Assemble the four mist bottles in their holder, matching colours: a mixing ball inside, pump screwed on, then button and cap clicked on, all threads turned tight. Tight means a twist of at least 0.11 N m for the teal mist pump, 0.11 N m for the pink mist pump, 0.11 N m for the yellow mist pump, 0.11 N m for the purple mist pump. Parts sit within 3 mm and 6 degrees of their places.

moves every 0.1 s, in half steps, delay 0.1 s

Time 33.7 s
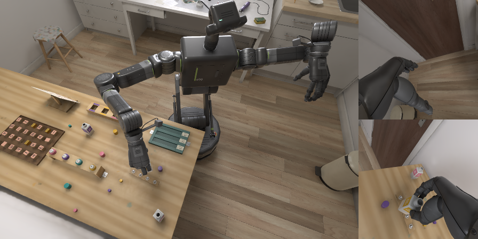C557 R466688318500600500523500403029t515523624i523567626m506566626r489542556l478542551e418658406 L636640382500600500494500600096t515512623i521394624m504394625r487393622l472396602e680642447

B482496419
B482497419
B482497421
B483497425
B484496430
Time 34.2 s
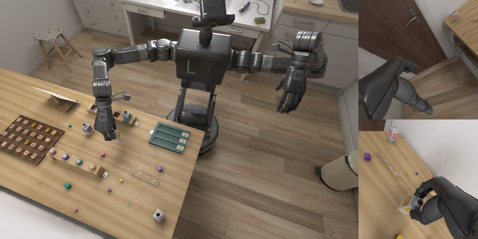C557 R424688357500600500494500400029t515523624i523567626m506566626r489542556l478542551e404658455 L605640368500600500524500597096t515512623i521394624m504394625r487393622l472396602e667642418

B486497435
B487497441
B489497450
B491498460
B493499471
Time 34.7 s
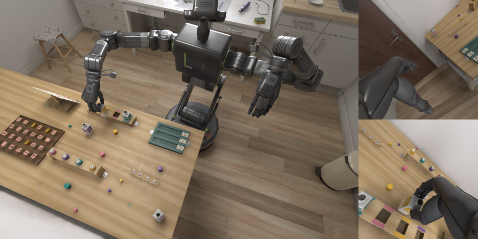C557 R401688395500600500471500404029t515523624i523567626m506566626r489542556l478542551e404658495 L580640364500600500546500589096t515512623i521394624m504394625r487393622l472396602e651642398

B496499482
B498499492
hold
hold
hold
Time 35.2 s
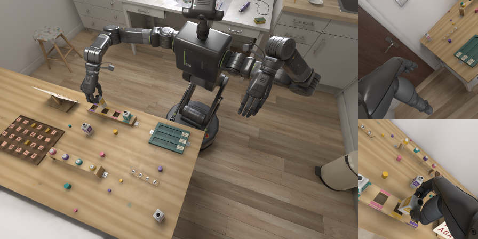C557 R397688406500600500465500406029t515523624i523567626m506566626r489542556l478542551e406658505 L573640364500600500551500586096t515512623i521394624m504394625r487393622l472396602e646642393

hold
R503514503
R503530503
R503538503
R503532503
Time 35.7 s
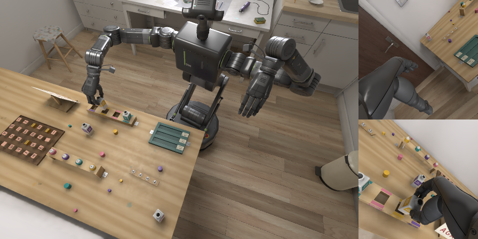C557 R397692406500600500465500406029t515523624i523567626m506566626r489542556l478542551e406659506 L573640364500600500551500586096t515512623i521394624m504394625r487393622l472396602e646642393

R503518503
R501506501
hold
hold
R499504499500496500500
R497510497501494501500
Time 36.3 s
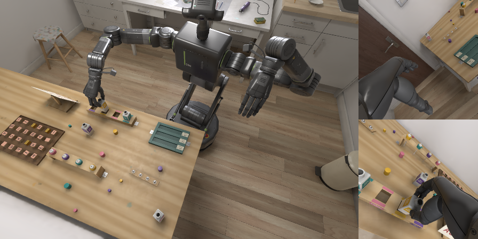C557 R397696406500600500465500406029t515523624i523567626m506566626r489542556l478542551e406660506 L573640364500600500551500586096t515512623i521394624m504394625r487393622l472396602e646642393

R497520497
R499526499499498501500
R499528501
R500524503
R501522501
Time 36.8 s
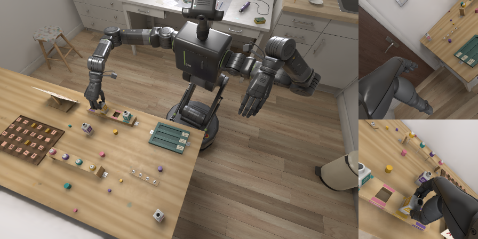C557 R397701405499600500468500405029t515523624i523567626m506566626r489542556l478542551e406662506 L573640364500600500551500586096t515512623i521394624m504394625r487393622l472396602e646642393

R501518501
R501510501
hold
hold
hold
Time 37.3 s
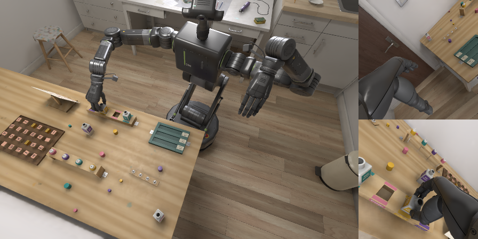C557 R397705405499600500468499405029t515523624i523567626m506566626r489542556l478542551e406663507 L573640364500600500551500586096t515512623i521394624m504394625r487393622l472396602e646642393

Rt501518496i499491498m500490496r500501500
hold
R500500503
hold
hold
R499500501
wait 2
Rt500509498i500496499m500495498
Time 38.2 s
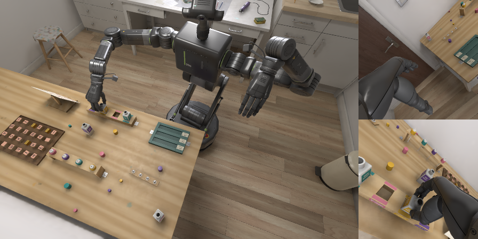C557 R397705405499600500468500405029t515522624i524566626m506566625r490543556l478542551e406663507 L574640364500600500551500586096t515512623i521394624m504394625r487393622l472396602e646642393

R500498503t499500500i500500501m500499500
R500496503t500499500i500501500m500501500
R500492503t500499500i500502500m500502500
R500476500t500498500i500502499m500502500
R500454500t500498500i500503500m500503500
R500430497t500493500i500509500m500509500r500498503l501498502
R496422493t500489500i500514500m500514500r500499503l500499502
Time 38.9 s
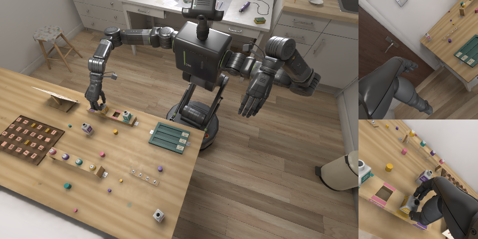C557 R397701406499600500468500405036t515519625i524570626m507569626r490543556l478542551e406662507 L573640364500600500551500586096t515512623i521394624m504394625r487393622l472396602e646642393

R480438458501502499500t500492500r500498507l501498505e498476445
R463462422501504499500l500500504e501480409
R453488396500504500500r500500504l500499502e507490390
R449504392499504501500r500500502l500500502e516496387
R451516400499506501500r500500502
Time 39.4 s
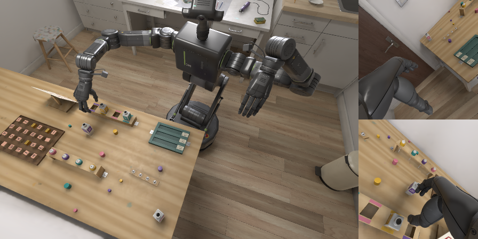C557 R390689392500600500466501406059t515510625i524583626m507583626r490541563l478540556e406658491 L573640364500600500551500586096t515512623i521394624m504394625r487393622l472396602e646642393

R458524413t500501500
R471530439499504501500l501500502
R483532467
R490522490r500499501
hold
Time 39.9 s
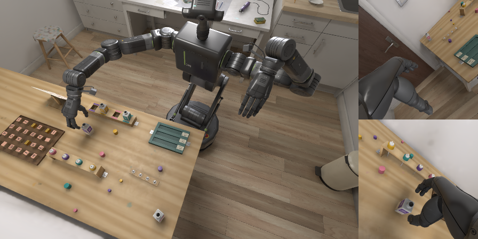C557 R382694374501600501463501407058t515510625i524583626m507583626r490541565l478540559e411659470 L573641364500600500551500586096t515512623i521394624m504394625r487393622l472396602e646642393

hold
hold
hold
R501514501t500505500i500495500m500495500
R501530501
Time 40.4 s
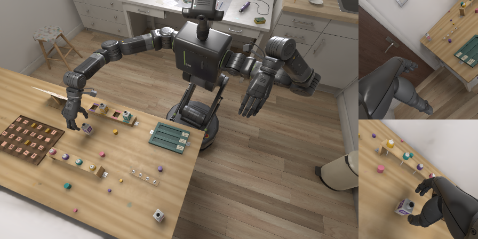C557 R381696373500600500463500407058t515510625i524583626m507583626r490540566l479540559e412660470 L574640364500600500551500586096t515512623i521394624m504394625r487393622l472396602e646642393

R503538503m500494500
R501534501t500504500i500494500m500494500
R501530501t500504500i500494500m500494500
R501526501t500504500i500494500m500494500
R501516501t500504500i500494500m500494500
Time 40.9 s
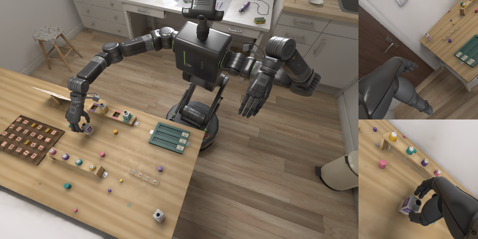C557 R381705373500600500463500407041t515517625i524574626m507573626r490540566l479540559e411664471 L573640364500600500551500586096t515512623i521394624m504394625r487393622l472396602e646642393

R500504503t500505500i500494500m500494500
R500498503t500505500i500493500m500494500
Rt500505500i500493500m500494500
Rt500502499i500498499m500498499
R500494503t500510498i499496499m500496498r500501499l500500499
